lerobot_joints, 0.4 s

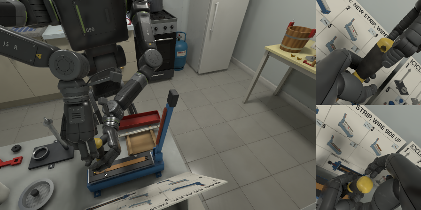R joints 107 33 -122 92 72 -65 85, 552 -200 270, -14 0 -99, 92 -36 -13, 59, tips 15 10 124, 23 83 126, 6 84 126, -10 40 66, -21 39 60. L joints 48 -7 -83 54 131 36 8, 563 -232 190, 40 -90 -17, -92 -40 0, 9, tips 15 -35 124, 24 -58 125, 7 -58 125, -10 -40 66, -22 -39 60. Torso joints 392. Base. Camera 877 -176 659, -63 38 -68, 52 85 -1
{"right_j1.pos": 107.0, "right_j2.pos": 32.5, "right_j3.pos": -121.7, "right_j4.pos": 91.6, "right_j5.pos": 72.2, "right_j6.pos": -65.3, "right_j7.pos": 85.3, "right_grip.pos": 61, "right_thumb_x.pos": 14.8, "right_thumb_y.pos": 9.8, "right_thumb_z.pos": 124.4, "right_index_x.pos": 23.1, "right_index_y.pos": 83.3, "right_index_z.pos": 125.9, "right_middle_x.pos": 6.1, "right_middle_y.pos": 83.8, "right_middle_z.pos": 125.8, "right_ring_x.pos": -9.9, "right_ring_y.pos": 40.4, "right_ring_z.pos": 65.9, "right_little_x.pos": -21.4, "right_little_y.pos": 38.9, "right_little_z.pos": 59.5, "left_j1.pos": 47.7, "left_j2.pos": -7.5, "left_j3.pos": -83.4, "left_j4.pos": 54.1, "left_j5.pos": 131.3, "left_j6.pos": 35.6, "left_j7.pos": 8.5, "left_grip.pos": 9, "left_thumb_x.pos": 15.2, "left_thumb_y.pos": -34.9, "left_thumb_z.pos": 124.5, "left_index_x.pos": 23.9, "left_index_y.pos": -58.5, "left_index_z.pos": 125.3, "left_middle_x.pos": 6.6, "left_middle_y.pos": -58.4, "left_middle_z.pos": 125.0, "left_ring_x.pos": -9.8, "left_ring_y.pos": -39.9, "left_ring_z.pos": 66.2, "left_little_x.pos": -21.6, "left_little_y.pos": -39.1, "left_little_z.pos": 59.8, "t1.pos": 392.5, "forward.pos": 0.0, "left.pos": 0.0, "turn_left.pos": 0.0}

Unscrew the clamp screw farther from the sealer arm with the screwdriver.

{"right_j1.pos": 103.2, "right_j2.pos": 21.5, "right_j3.pos": -119.3, "right_j4.pos": 77.8, "right_j5.pos": 83.2, "right_j6.pos": -88.9, "right_j7.pos": 130.5, "right_grip.pos": 61, "right_thumb_x.pos": 14.9, "right_thumb_y.pos": 10.1, "right_thumb_z.pos": 124.4, "right_index_x.pos": 23.2, "right_index_y.pos": 82.7, "right_index_z.pos": 125.9, "right_middle_x.pos": 6.1, "right_middle_y.pos": 83.9, "right_middle_z.pos": 125.8, "right_ring_x.pos": -9.9, "right_ring_y.pos": 40.3, "right_ring_z.pos": 65.7, "right_little_x.pos": -20.9, "right_little_y.pos": 38.9, "right_little_z.pos": 59.4, "left_j1.pos": 47.7, "left_j2.pos": -7.6, "left_j3.pos": -83.4, "left_j4.pos": 53.9, "left_j5.pos": 131.2, "left_j6.pos": 35.6, "left_j7.pos": 8.6, "left_grip.pos": 9, "left_thumb_x.pos": 15.2, "left_thumb_y.pos": -35.0, "left_thumb_z.pos": 124.8, "left_index_x.pos": 23.8, "left_index_y.pos": -58.4, "left_index_z.pos": 124.9, "left_middle_x.pos": 6.6, "left_middle_y.pos": -58.4, "left_middle_z.pos": 125.1, "left_ring_x.pos": -9.9, "left_ring_y.pos": -40.0, "left_ring_z.pos": 66.3, "left_little_x.pos": -21.5, "left_little_y.pos": -39.1, "left_little_z.pos": 59.9, "t1.pos": 393.1, "forward.pos": 0.0, "left.pos": 0.0, "turn_left.pos": 0.0}
